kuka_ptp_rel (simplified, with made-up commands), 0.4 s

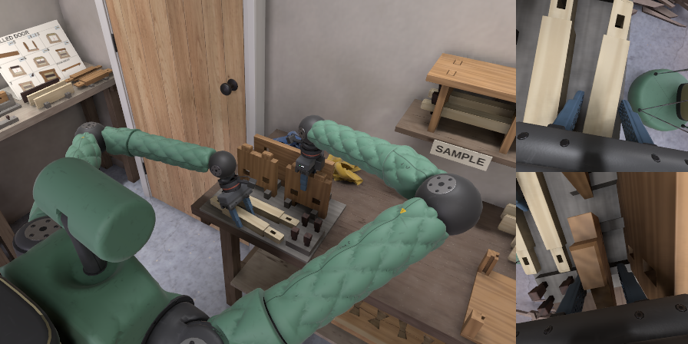R joints -59 146 61 105 112 -74 -29, 757 -110 136, 0 0 -100, 100 0 0, 46. L joints 84 46 -86 127 92 -68 -16, 592 31 28, -4 -42 -91, -100 9 0, 54. Torso joints 500. Base. Camera -152 -512 989, 64 42 -64, 55 -84 0

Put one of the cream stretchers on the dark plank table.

R: PTP_REL {A1 -0.07, A2 0.16, A3 -0.06, A4 -0.12, A5 0.02, A6 0.06, A7 -0.01}
R: GRIP(5.9)
L: PTP_REL {A1 -0.04, A2 0.06, A3 0.00, A4 -0.03, A5 -0.17, A6 0.10, A7 0.43}
L: GRIP(13.9)
